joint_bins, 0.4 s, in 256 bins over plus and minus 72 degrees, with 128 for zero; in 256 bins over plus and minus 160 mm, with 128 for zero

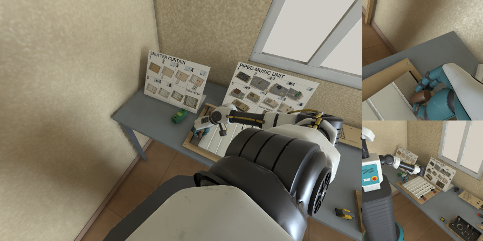R joints -32 62 104 84 -36 -48, 285 -412 827, -1 0 -100, 74 67 -1, 18, tips 15 30 124, 25 63 126, 5 64 125, -9 41 57, -21 41 52. Torso joints 449. Base. Head -42 54. Camera 44 -54 1542, 44 -39 -81, -67 -74 0

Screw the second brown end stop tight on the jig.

119 115 136 58 138 211 8 127 128 128 128 127 127 128 128 128 127 129 128 128 129 127 128 128 128 128 128 128
